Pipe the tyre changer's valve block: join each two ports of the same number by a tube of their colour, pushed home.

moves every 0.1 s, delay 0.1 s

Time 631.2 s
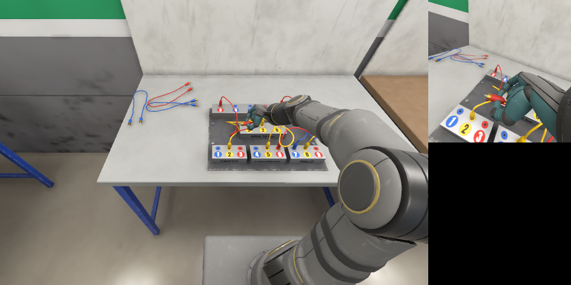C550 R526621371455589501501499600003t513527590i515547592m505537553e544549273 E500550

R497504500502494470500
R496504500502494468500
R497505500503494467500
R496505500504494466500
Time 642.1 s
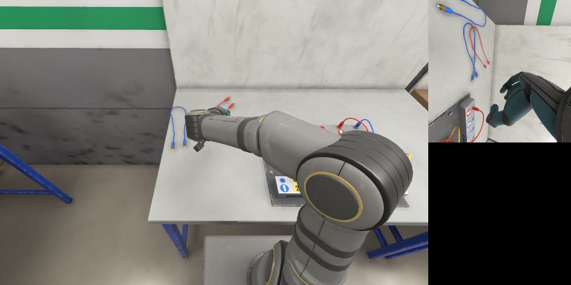C550 R514615368570568522476494597018t514518591i514561591m505537563e536549278 E500550

B515524500
B509514500
hold
hold
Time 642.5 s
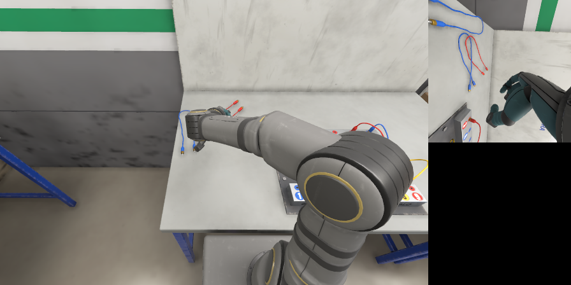C550 R514615368570568522476494597018t514518591i514561591m505537563e536549278 E500550

hold
hold
hold
hold
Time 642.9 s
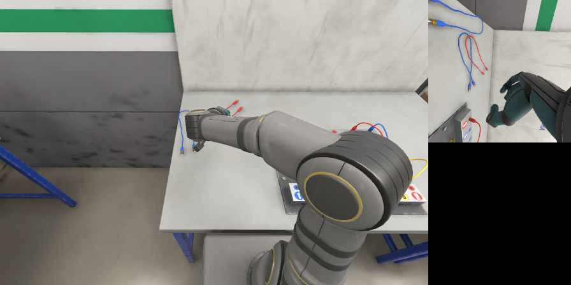C550 R513615368570568522475494597018t514518591i514561591m505537563e536549278 E500550

hold
R494509510499501501500t501505500i501495500
R486520521499502502500
R476534535497504505500t500503500i500497500
R470545545497506506500t500501499i500499499m501500499
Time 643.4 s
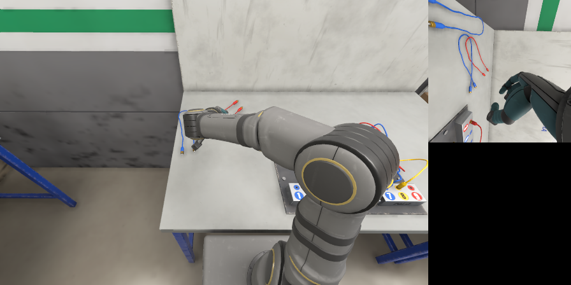C550 R511618371569569520477495597013t515522591i515557591m505537562e536551283 E500550

R465552552496507508500t500499500i500499500m501500500
R463555555496508508500t499498500
R461551557496508509500t500502499i501496499m500500499
R461546557496507508500t500501500i500499500m499500500
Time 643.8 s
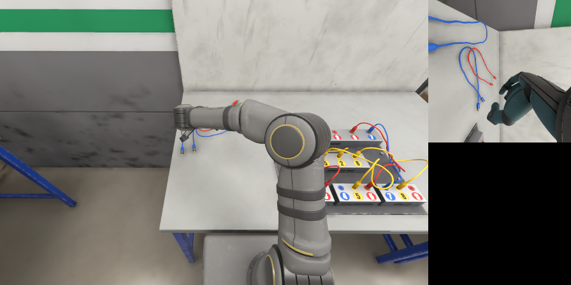C550 R500633386565575512485498599013t514521590i514556591m506537562e534565306 E500550

R464541553497506507500t500504499i500497499m500500499
R469538545498504506500t500501501i499501501m500500501
R480536531
R489532518
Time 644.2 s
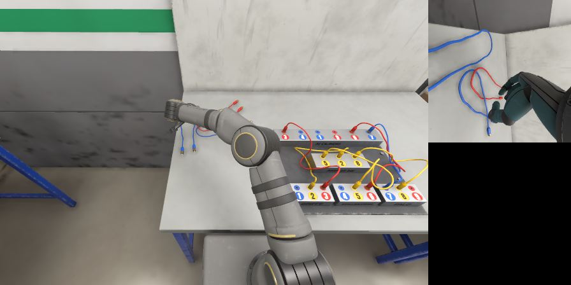C550 R489646402560580504492501600009t514524590i515554591m505537562e521586319 E500550

R495522508t500499500i500501500
R498512503501500501500
hold
hold
